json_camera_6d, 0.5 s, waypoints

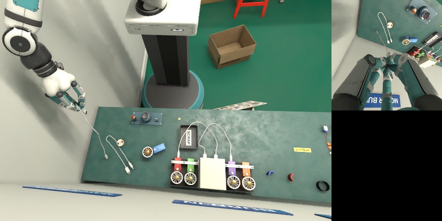R -322 -17 642, 25 68 69, 78 28 -56, 3, tips 0 -9 145, 11 -4 145, 6 8 145, -5 8 145, -7 -1 149. Base. Camera 1681, -13 -38 -92
{"arm": {"position": [-0.322, -0.017, 0.642], "rotation": [0.568, -0.682, 0.460, 0.783, 0.277, -0.557], "gripper": 0.003, "thumb": [0.000, -0.009, 0.145], "index": [0.011, -0.004, 0.145], "middle": [0.006, 0.008, 0.145], "ring": [-0.005, 0.008, 0.145], "little": [-0.007, -0.001, 0.149]}, "base": [0.000, 0.000, 0.000]}

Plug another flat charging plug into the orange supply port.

{"arm": {"position": [-0.335, -0.030, 0.528], "rotation": [0.444, -0.647, 0.620, 0.894, 0.273, -0.356], "gripper": 0.000, "thumb": [0.000, -0.002, 0.141], "index": [0.001, -0.001, 0.139], "middle": [-0.001, -0.001, 0.139], "ring": [-0.001, 0.001, 0.140], "little": [0.009, 0.003, 0.139]}, "base": [0.000, 0.000, 0.000]}
